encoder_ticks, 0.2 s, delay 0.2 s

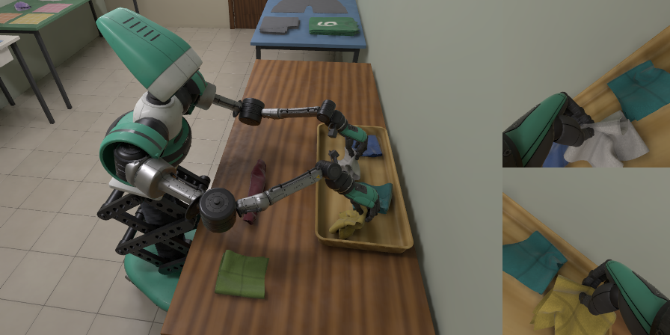R joints 91 26 -74 66 46 -59 43, 756 -134 857, 14 0 -99, 99 2 14, 0, tips 16 40 123, 21 55 125, 4 55 125, -13 50 122, -27 53 109. L joints 71 15 -35 68 20 -71 27, 751 147 855, 14 0 -99, -99 -2 -14, 0, tips 14 -36 125, 22 -49 125, 4 -49 127, -12 -47 121, -28 -49 110. Torso joints 160. Base. Camera 550 -888 1680, -15 74 -66, 99 16 -3
3081,2349,1209,2796,2572,1377,2538,0,16,40,123,21,55,125,4,55,125,-13,50,122,-27,53,109,2853,2223,1651,2822,2278,1241,2353,0,14,-36,125,22,-49,125,4,-49,127,-12,-47,121,-28,-49,110,160,0,0,2048

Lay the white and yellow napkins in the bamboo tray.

3083,2324,1212,2739,2575,1401,2512,0,16,47,121,21,51,123,4,53,124,-13,50,122,-28,53,109,2872,2207,1648,2764,2275,1276,2339,0,16,-50,121,20,-42,123,5,-44,124,-12,-47,121,-28,-50,110,161,0,0,2048
